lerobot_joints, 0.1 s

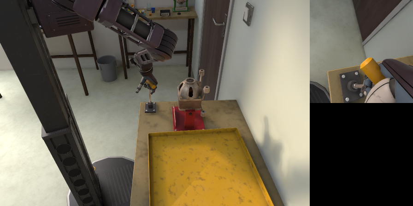R joints 54 9 -118 86 40 -57 87, 310 53 118, -44 -11 -89, 85 27 -45, 52, tips 11 -11 103, 16 28 63, 4 81 105, -8 27 53, -15 24 59. Torso joints 906. Base. Camera 53 -822 767, 26 74 -62, 93 -36 -4
{"j1.pos": 54.2, "j2.pos": 8.8, "j3.pos": -118.0, "j4.pos": 86.0, "j5.pos": 39.7, "j6.pos": -57.4, "j7.pos": 86.5, "grip.pos": 65, "thumb_x.pos": 11.4, "thumb_y.pos": -10.5, "thumb_z.pos": 103.1, "index_x.pos": 16.3, "index_y.pos": 27.8, "index_z.pos": 62.6, "middle_x.pos": 3.5, "middle_y.pos": 81.1, "middle_z.pos": 105.2, "ring_x.pos": -8.1, "ring_y.pos": 26.9, "ring_z.pos": 53.4, "little_x.pos": -15.3, "little_y.pos": 23.7, "little_z.pos": 58.6, "t1.pos": 906.4, "forward.pos": 0.0, "left.pos": 0.0, "turn_left.pos": 0.0}

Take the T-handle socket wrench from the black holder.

{"j1.pos": 56.4, "j2.pos": 10.5, "j3.pos": -116.1, "j4.pos": 91.6, "j5.pos": 40.5, "j6.pos": -61.6, "j7.pos": 89.0, "grip.pos": 65, "thumb_x.pos": 11.5, "thumb_y.pos": -10.3, "thumb_z.pos": 102.7, "index_x.pos": 16.2, "index_y.pos": 29.7, "index_z.pos": 59.6, "middle_x.pos": 3.5, "middle_y.pos": 81.4, "middle_z.pos": 105.3, "ring_x.pos": -9.0, "ring_y.pos": 29.4, "ring_z.pos": 51.2, "little_x.pos": -13.8, "little_y.pos": 23.7, "little_z.pos": 52.6, "t1.pos": 906.4, "forward.pos": 0.0, "left.pos": 0.2, "turn_left.pos": 0.0}
